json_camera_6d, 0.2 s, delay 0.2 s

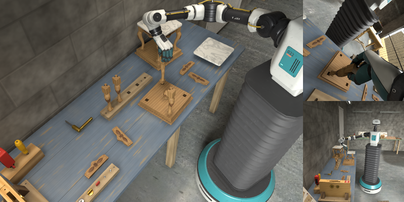R 70 -240 1468, -10 72 69, 81 46 -36, 26, tips 16 25 124, 22 66 126, 5 67 126, -12 59 122, -27 61 109. Base. Camera 1268, 0 -62 -79
{"arm": {"position": [0.070, -0.240, 1.468], "rotation": [0.579, -0.524, 0.624, 0.809, 0.462, -0.363], "gripper": 0.026, "thumb": [0.016, 0.025, 0.124], "index": [0.022, 0.066, 0.126], "middle": [0.005, 0.067, 0.126], "ring": [-0.012, 0.059, 0.122], "little": [-0.027, 0.061, 0.109]}, "base": [0.000, 0.000, 0.000]}

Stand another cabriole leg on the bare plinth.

{"arm": {"position": [0.070, -0.244, 1.471], "rotation": [0.580, -0.524, 0.624, 0.809, 0.463, -0.363], "gripper": 0.011, "thumb": [0.020, 0.058, 0.113], "index": [0.020, 0.045, 0.119], "middle": [0.005, 0.056, 0.122], "ring": [-0.012, 0.060, 0.122], "little": [-0.027, 0.062, 0.109]}, "base": [0.000, 0.000, 0.000]}
